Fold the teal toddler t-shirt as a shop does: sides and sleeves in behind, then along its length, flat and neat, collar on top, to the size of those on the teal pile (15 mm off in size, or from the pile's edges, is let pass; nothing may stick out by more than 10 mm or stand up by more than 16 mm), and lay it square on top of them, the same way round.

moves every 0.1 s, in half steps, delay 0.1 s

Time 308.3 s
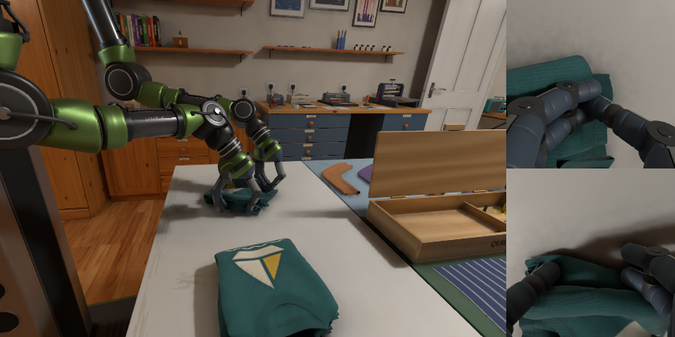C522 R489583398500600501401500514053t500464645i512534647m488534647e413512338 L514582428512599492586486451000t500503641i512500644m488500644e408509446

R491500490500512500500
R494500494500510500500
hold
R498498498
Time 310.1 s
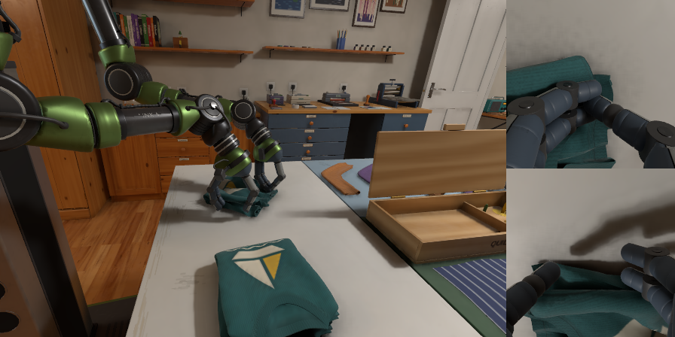C522 R488579394500600501403500523052t500465645i512534647m488534647e411512336 L514583428512599492586486451000t500503641i512500644m488500644e409509446

R507466490 L530500504498500494500
R513464489498502498500 L536500506498500494500
R517464489 L539500508496500492500
R523464491 L543498510496500492500
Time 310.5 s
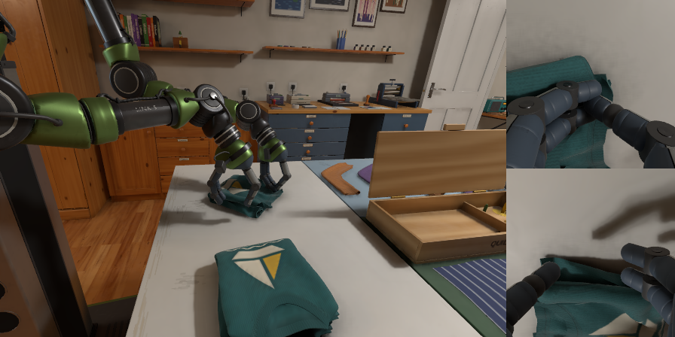C522 R489573392500600501403500523052t500465645i512534647m488534647e410512335 L519583429515599491585483451000t500503641i512500644m488500644e413508446

R528464494 L543500510496500492500
R534466496 L547498509496500492500
R538468500 L545500507496498492500
R544470501 L545498507496498492500
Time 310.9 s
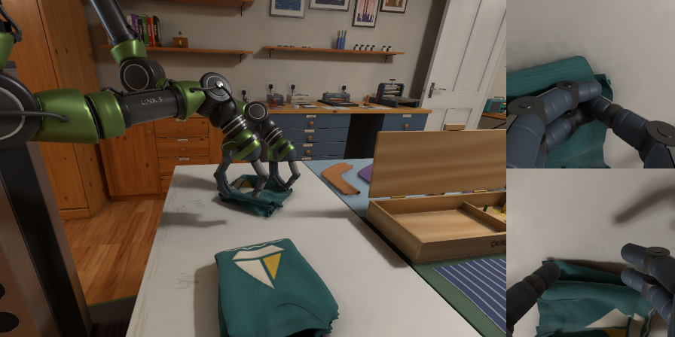C522 R494567390500600500403500524052t500465645i512534647m488534647e412512337 L527583430519597488585478451000t500503641i512500644m488500644e420505447

R546472503 L543498508498500492500
R548476503 L539500508498500492500
R546480505 L534500506498500492500
R545482507 L530498506498500494500
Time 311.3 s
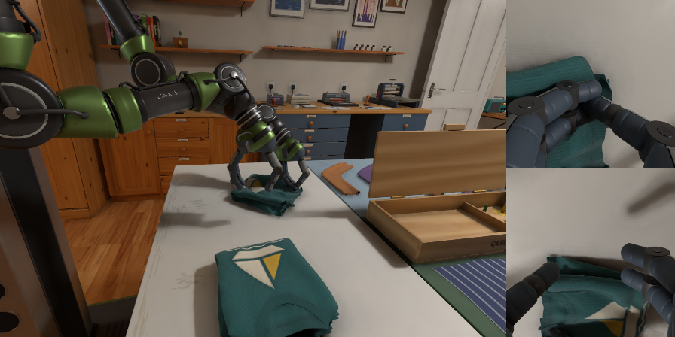C522 R502563391500600500403500524052t500465645i512534647m488534647e417512341 L535583432523596487584473452000t500503641i512500644m488500644e427502447

R538486506 L524498505498500494500
R526490504 L514498503
L504500502
hold
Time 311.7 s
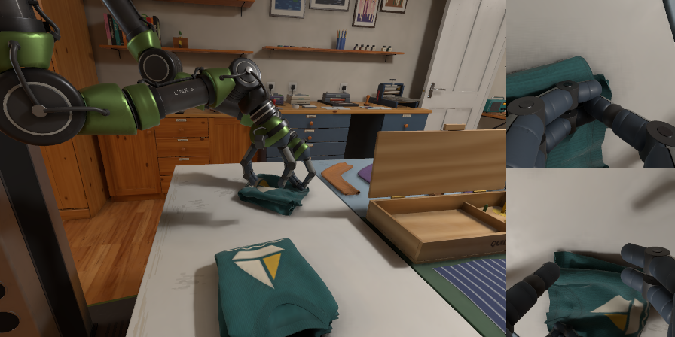C522 R509560392500600500403500524052t500465645i512534647m488534647e422512345 L540583433527595485583470453000t500503641i512500644m488500644e432499448

L498498500
hold
hold
hold
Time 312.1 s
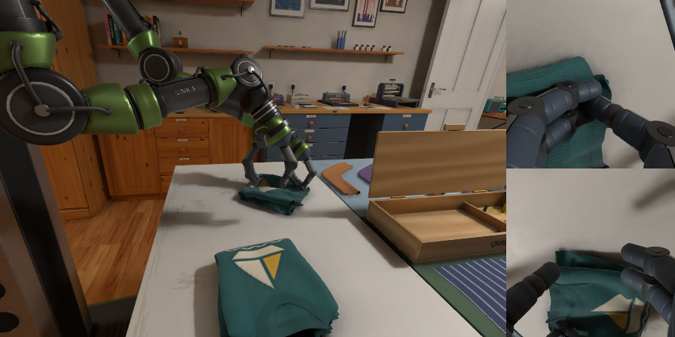C522 R510560392500600500403500524052t500465645i512534647m488534647e423512346 L540583433527595485583469453000t500503641i512500644m488500644e432499448

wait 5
R504500506500500502500 L498490500t500487493i500512494m500511494
R511500511500502504500i500499500 L498482502500502502500t500496498i500502498m500502498
R517502517502504506500 L498474504t500507503i500491502m500491502
R521504521502504506500m500499500 L496468508500504502500t500510504i500488502m500488502
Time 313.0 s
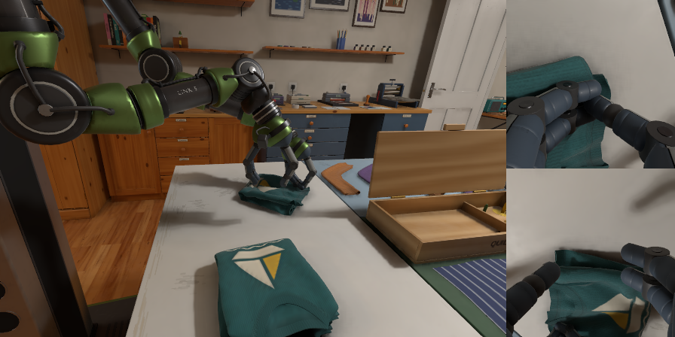C522 R510560393499600500403499524052t500465645i512534647m488534647e424512347 L540582433527595485583469453000t500503641i512500644m488499644e432499448

R525508523502504508500t500501500 L495464514t500513504i500486502m500487502
R527510524502504508500i500499500 L491462519502504502500t500508502i500492501m500492501
R529516524503504510500t500504499i500496499m500497499 L489464525502504502500t500509501i500491501m500491501
R529520524503504510500t500502500i500498500m500499500 L492462529502504502500t500505500i500495500m500495500
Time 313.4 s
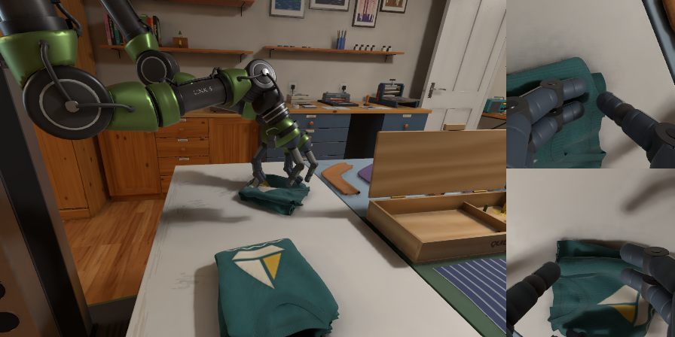C522 R515562397495600501404495527051t500465645i512533647m488533647e430511351 L540577435525596485582471451011t500515645i512486646m488487646e429501449

R529522522505506510500t500503500i500497500m500497500 L490466533500504502500t500508500i500492500m500491500
R527524520505506510500t500500501i500499500m500500501 L490468535500506504500t500504500i500496500m500496500
R523524517505506510500i500501500 L490472535t500508500i500492500m500492500
R521524513503504510500i500501500 L492474533502504502500t500504500i500495500m500496500
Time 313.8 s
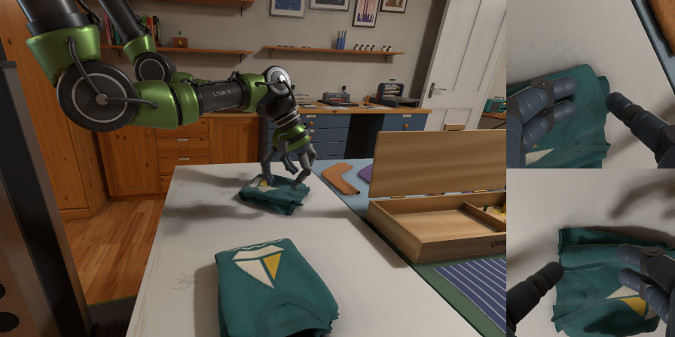C522 R520566401488599504405488529046t500468645i512530647m488531647e438509356 L538571440523596485581472448026t500523645i512479646m488479646e427502451

R515522509502504508500 L492482529502504502500t500505500i500494500m500494500
R510520505502504508500m500499500 L493484524502504502500i500497500m500497500
R504518502502504506500 L493488520
R504514502502504504500 L495490514m500499500
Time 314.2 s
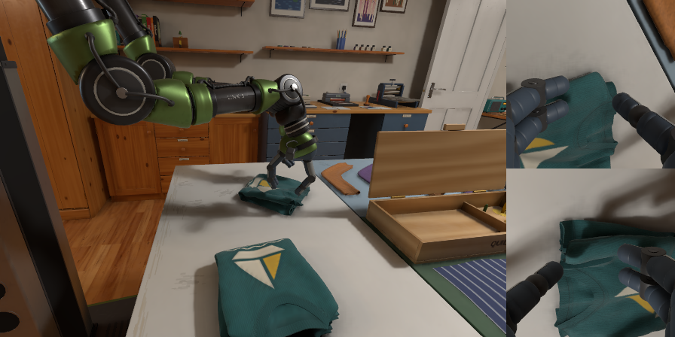C522 R523570403483598505407482532047t500467646i512531647m488532647e443507359 L537567446522596485580474446038t500528645i512473647m488473646e426502452

L497496510500502500500
L498498504
hold
hold
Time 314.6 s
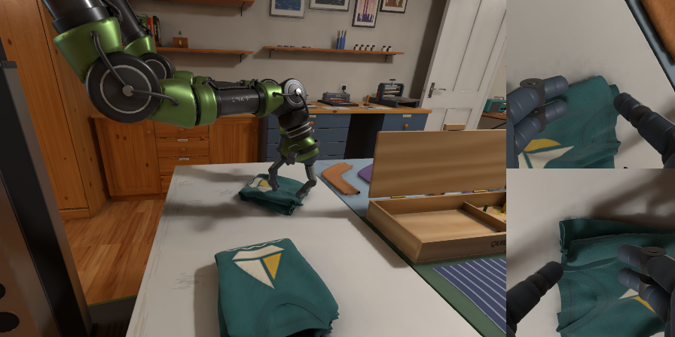C522 R524572404481598507408480533047t500467646i512531647m488531647e445506359 L537567448521597485579474445039t500529645i512472647m488472646e426502453

R496500498500506500500
R496502498500512500500
R494506496498518498500
R494506496498522498500
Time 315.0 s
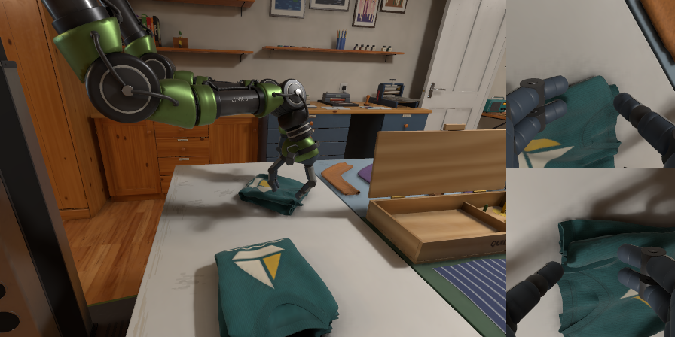C522 R523572403481598507409480537047t500467646i512531647m488531647e445506359 L537566448521597485579474445039t500529645i512472647m488472646e426502453

R494508496498526496500
R494510496498530496500
R494514496498530496500
R496516498498530496500
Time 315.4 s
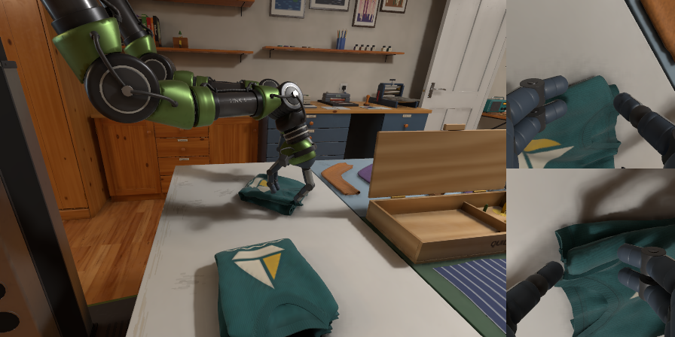C522 R523574403485598509416482552047t500467646i512531647m488531647e444506360 L537566448521597485579474445039t500529645i512472647m488472646e426502453

R496516498498528496500
R496516498498528496500
R498516498498524496500
R498514500498520498500
